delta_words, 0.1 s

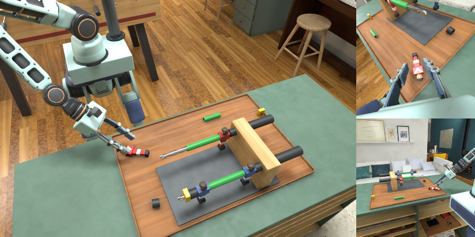R -199 719 523, 68 72 -11, -17 0 -99, 50. Base. Camera 1592, -1 75 66, 100 2 0

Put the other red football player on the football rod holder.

R right 4 down 8 near 1 tipaway 0 B500500500
